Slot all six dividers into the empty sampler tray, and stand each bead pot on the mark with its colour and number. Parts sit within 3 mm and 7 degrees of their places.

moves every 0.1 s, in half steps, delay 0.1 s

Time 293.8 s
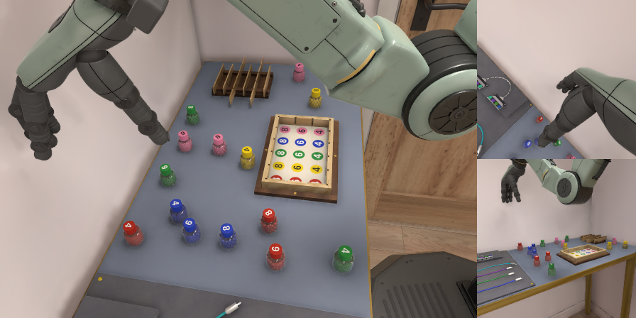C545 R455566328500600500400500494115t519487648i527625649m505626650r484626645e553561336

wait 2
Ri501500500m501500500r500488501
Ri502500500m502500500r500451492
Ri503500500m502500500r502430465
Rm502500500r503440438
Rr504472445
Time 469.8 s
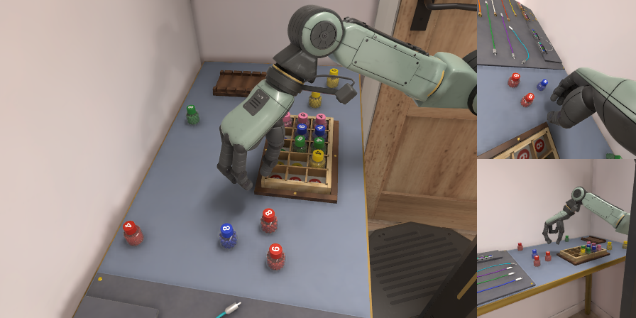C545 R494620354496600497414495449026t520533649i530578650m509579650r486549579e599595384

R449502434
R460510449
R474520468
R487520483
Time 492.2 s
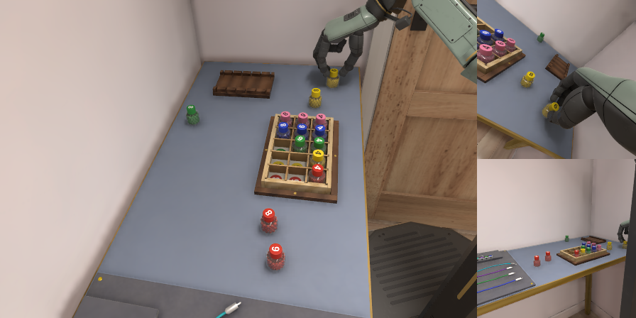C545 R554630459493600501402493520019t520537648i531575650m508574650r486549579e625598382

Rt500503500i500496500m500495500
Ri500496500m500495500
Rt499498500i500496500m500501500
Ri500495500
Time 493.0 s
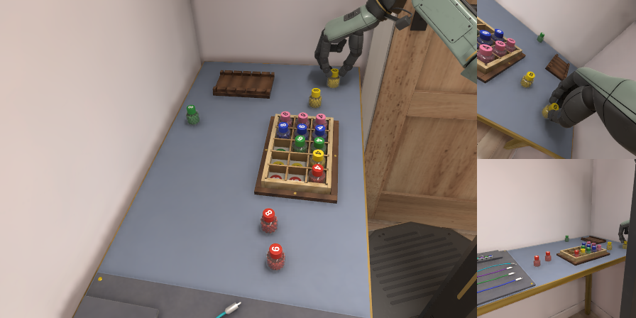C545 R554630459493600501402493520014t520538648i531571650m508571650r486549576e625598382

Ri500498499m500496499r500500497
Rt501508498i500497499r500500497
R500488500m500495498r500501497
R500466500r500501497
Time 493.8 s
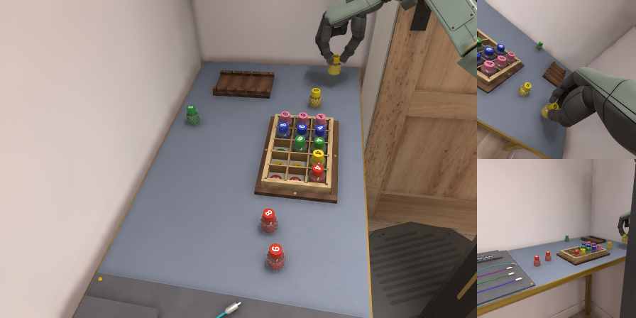C545 R551614452493600502401493514013t520538649i531570650m508571650r486550569e623598385

R463480411499472498500t500511497
R460494406498468501500i499496498r500501499
R459500404498468501500
R459502404498466501500
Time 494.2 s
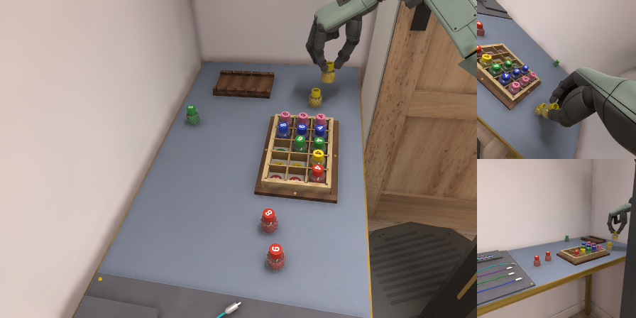C545 R543613433494600501400494493012t520539648i531570649m508570650r486551568e626598383

R459502404498464501500
R459502404498466501500
R459500404497466503500
R459500404497468503500
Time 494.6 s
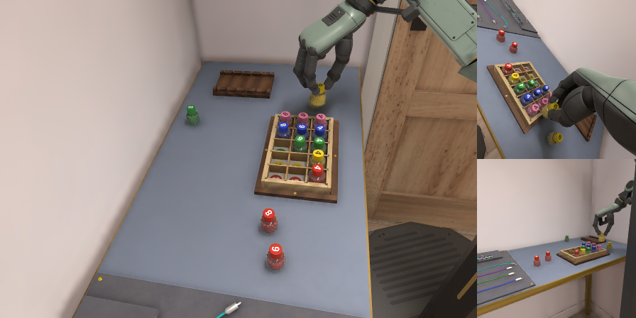C545 R534613412494600499406494468012t520539648i531571649m508570650r486552568e627598384

R460502406498470501500
R459502404498474501500
R461508409496482501500
R466518420
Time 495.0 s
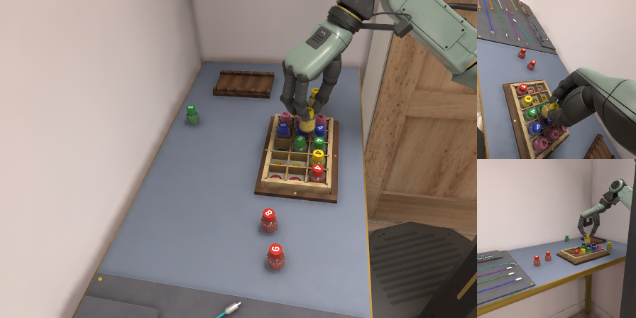C545 R525613391495600498413494451012t520539648i531571649m508570650r486552568e624598386

R477528442
R489538470499498502500
R497534488
R499516498
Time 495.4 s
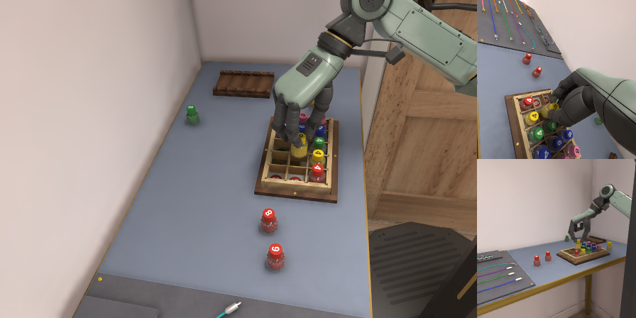C545 R522620383494600497414494449012t520539648i531571649m508570650r486552568e626598386

hold
hold
hold
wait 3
R497504497503500497500
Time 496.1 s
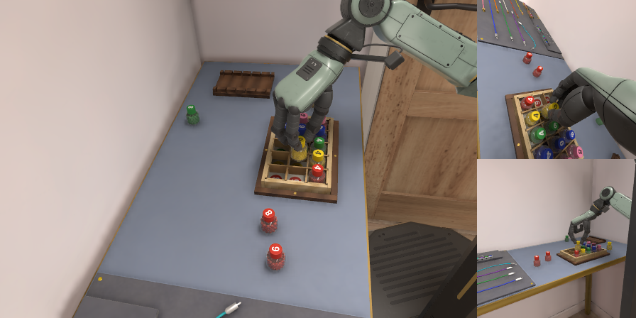C545 R522621383494600497414493449012t520539648i531571649m508570650r486552568e627598386

R496508495505500496500
R497512497
R499516498
R502520499
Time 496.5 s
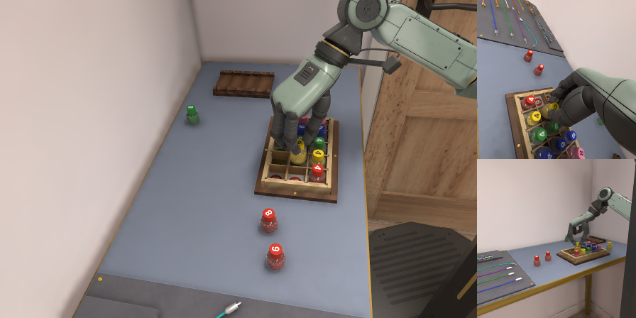C545 R521623382496600499414496449012t520539648i531571649m508570650r486552568e626598386

R502522499
R500520500
R498516501
R500510500
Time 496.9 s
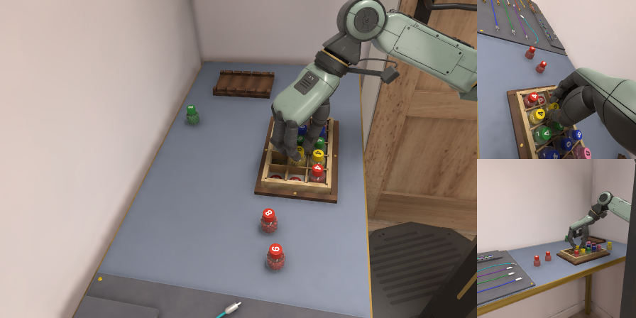C545 R522628382496600499414496449012t520539648i531571649m508570650r486552568e628598386

R500504500
hold
hold
R500500500t499508498i500497500m500495499
Rt500503500i500499500m500498500
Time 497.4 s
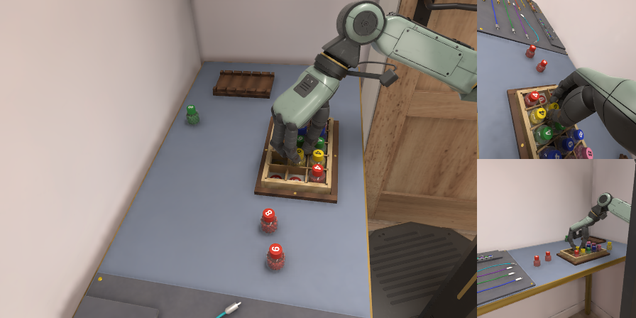C545 R521629382495600499414495449013t520539648i531571649m508570650r486552568e628598386

R501502502t500499500i500500499m500500499
Ri500501499m500501499
Rt500499500i500501500
Ri500502500m500501500
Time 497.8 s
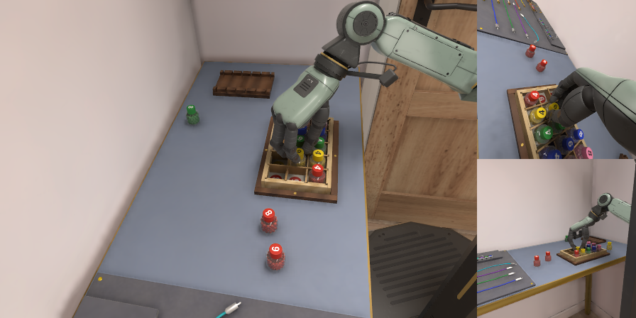C545 R521629383495600499414495449016t520537649i531572649m508572650r486552568e628598386

Rt500497500i500503500m500503500
Rt500496499i500504500m500505500
Rt500497499r500499501
Rt500499500i500503501m500504500r500498506
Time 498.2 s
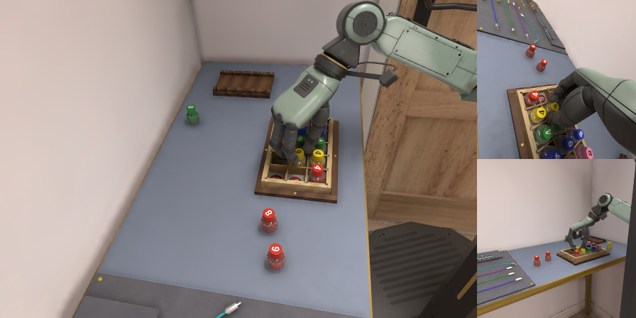C545 R522629383495600499414495449023t520533648i531576649m508576650r486551568e628598386

R500496500r500499506
R498478501r500499507
R492460507502502499500i500501500r500499506
R469460524500506500500r501499505
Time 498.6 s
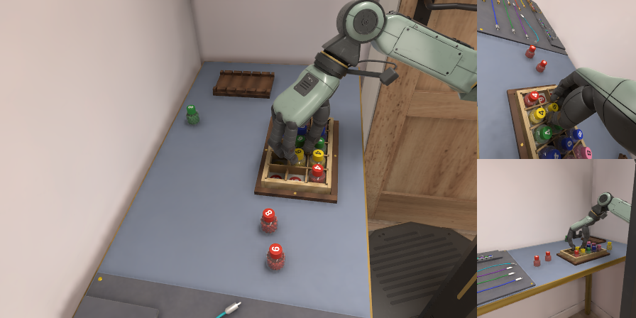C545 R521624383495600500414496450025t520533649i531578650m508578650r486549576e626598386

R446472543500512500500
R431486556500518500500
R424496560500524500500r500500501
R422500562501528502500
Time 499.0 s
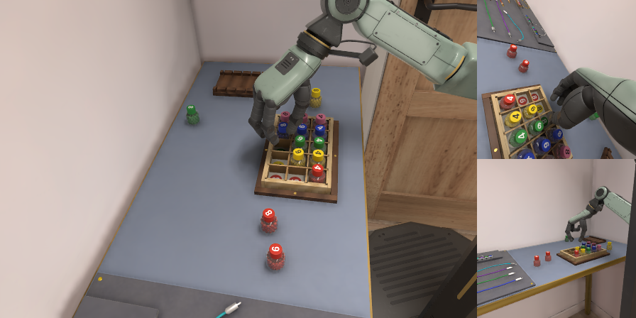C545 R509620393496600499409496459026t520533649i531578650m508578650r487549579e612597390

R422500562501530502500
R424500562499532502500
R422498562499532502500
R422500562501532502500
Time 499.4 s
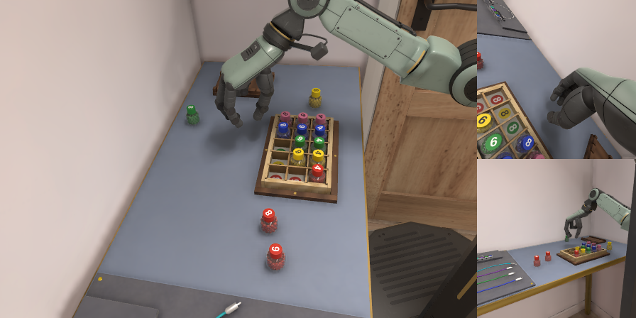C545 R491621407495600499402495482026t520533649i531578650m508578650r487549580e598595395

R422500562503532503500
R422500562501530504500
R424500560501528504500
R429500556501524502500
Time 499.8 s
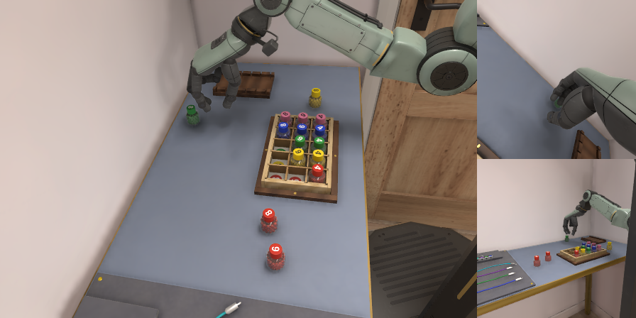C545 R474620421494600500400494505026t520533649i531578650m508578650r487549580e584590400

R439504549501520502500
R458514533503516503500
R476522518503510503500
R490514507501506502500
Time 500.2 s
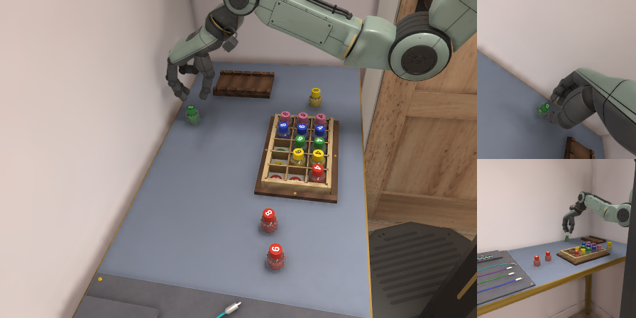C545 R462623431494600501402494519026t520533649i531578650m508578650r487549580e576585402

hold
R500502500
hold
hold
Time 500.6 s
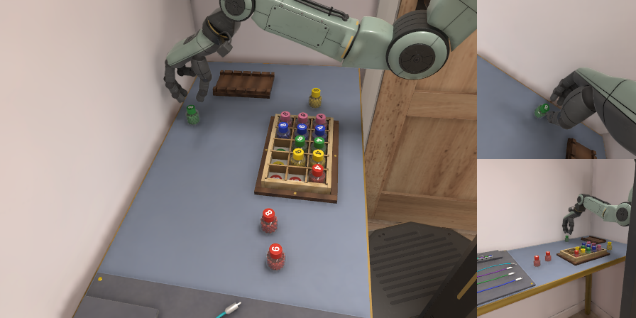C545 R461624431493600501402493520026t520533649i531578650m508578650r487549580e576585402

hold
R500506492
R500514485
R500520487
